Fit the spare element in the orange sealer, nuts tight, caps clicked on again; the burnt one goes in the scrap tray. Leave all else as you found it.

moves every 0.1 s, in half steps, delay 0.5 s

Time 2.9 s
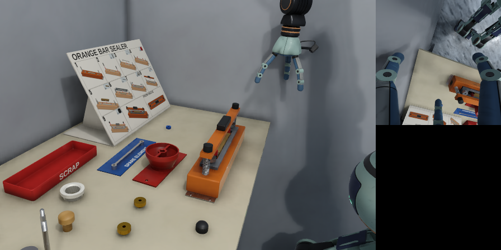C523 R588561508500600500452500412142t500418647i571541647m429541647e612445443

hold
B502502500
B507509500
B514517500
B520524500
B524529500
B526530500
B524528500
B520523500
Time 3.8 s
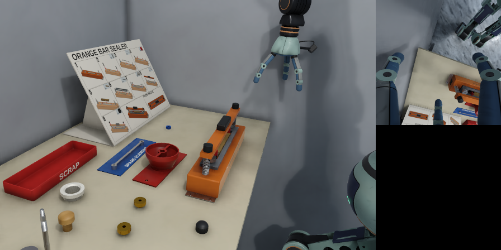C523 R585561507499600500452500412142t500418647i571541647m429541647e611445443

B513516500
B506508500
hold
hold
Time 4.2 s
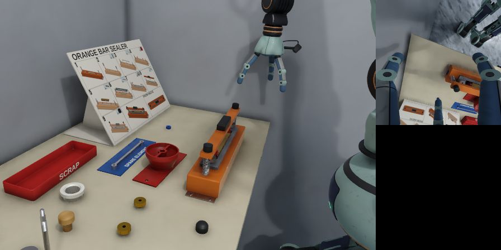C523 R570561501500600501452500412142t500418647i571541647m429541647e596445437

hold
hold
hold
hold
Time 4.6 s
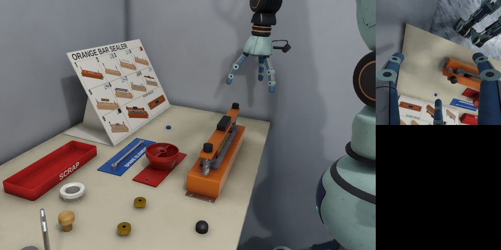C523 R562561498500600501452500412142t500418647i571541647m429541647e587445433

hold
hold
hold
hold
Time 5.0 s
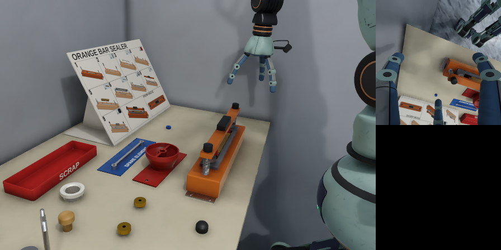C523 R563561498500600501452500412142t500418647i571541647m429541647e587445434

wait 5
R490502478500510500500t500502500i498499500m502499500
R478504455500520500500t500512500i490494500m510494500
R469504435500528500500i490494500m510494500
R465506423500534500500t500510499i491495499m509495499
R463508420500536500500t500507499i491495499m509495499
R463508418498536501500t500506500i490495500m510495500
R462506422498534501500t500505500i489494500m511494500
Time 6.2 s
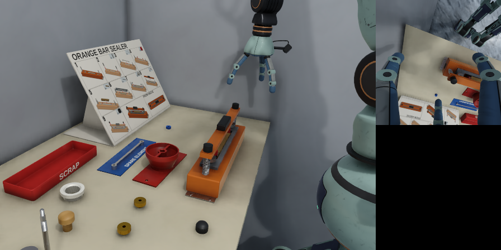C523 R562561497500600500449500414142t500419647i570540647m430540647e587445433

R461506418498536501500t500506500i489494500m511494500
R461506418498536501500t500507500i490494500m510494500
R463508420498536501500t500508500i490494500m510494500
R462508420498536501500t500509500i490494500m510494500
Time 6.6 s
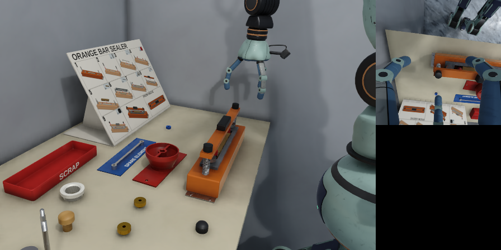C523 R555562480500600501430501429117t500433646i557533647m443533647e588442424

R462508420498536501500t500509500i490494500m510494500
R461508418498536501500t500509500i490494500m510494500
R461506418498536501500t500512500i490494500m510494500
R462506420498536501500t500512500i490494500m510494500
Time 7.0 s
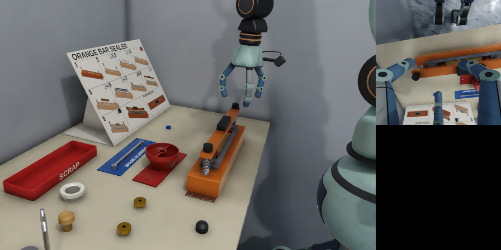C523 R546564463500600501413501450092t500440646i544526647m456526647e589440418

R462508420498536501500t500512500i490494500m510494500
R461508418498536501500t500512500i495497500m504497500
R459508419498536501500t500512500i496497500m504497500
R460508421499536503500t500506500i499499500m501499500
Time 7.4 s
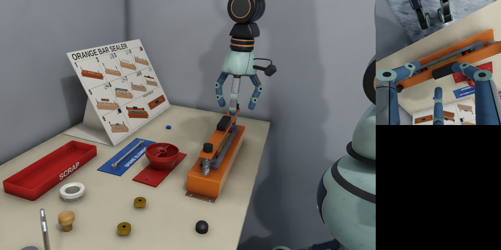C523 R538566445501600501403501476067t500452646i533519647m467519647e589440414

R462506422499534503500t500509496i484491493m516491493
R469506435498528501500t500504500i499500500m502500500
R478504455498520501500t500512496i486492493m514492493
R487504475498512501500t500500502i506504503m494504503
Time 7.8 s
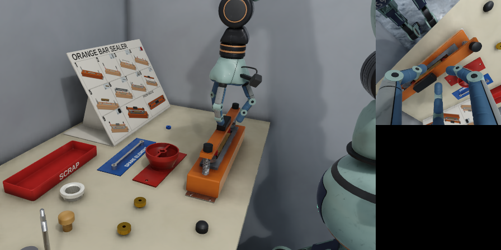C523 R530567426501600501400501503040t500467647i522513647m478513647e587440413

hold
hold
hold
hold
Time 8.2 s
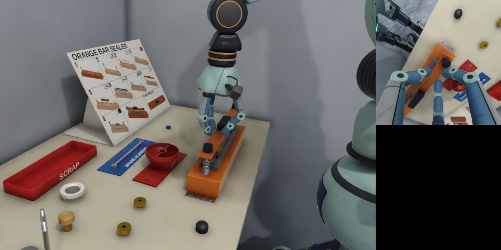C523 R522569410500600501404500528019t500478645i513507644m487508644e581442410

R493514498
R490528495
R492532496
R497530499
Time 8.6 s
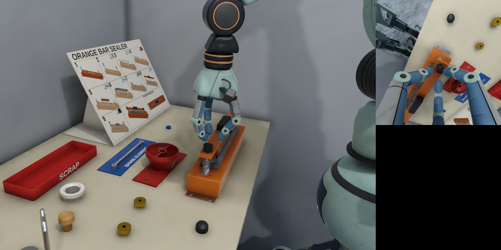C523 R521569407500600500406500533026t500478646i518511646m482511646e579442410

R500518500
hold
hold
Rt500505500i496497500m504497500
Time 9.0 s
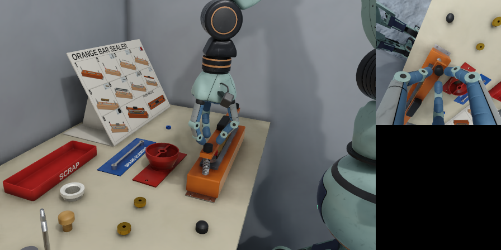C523 R520572406500600500406500533028t500478647i519511647m481511647e576444410

hold
Rt500505500i495497500m504497500
Rt500500499i495497500m505497500
Rt500499500i495497500m501500500
Rt500501499i499500499m502499499
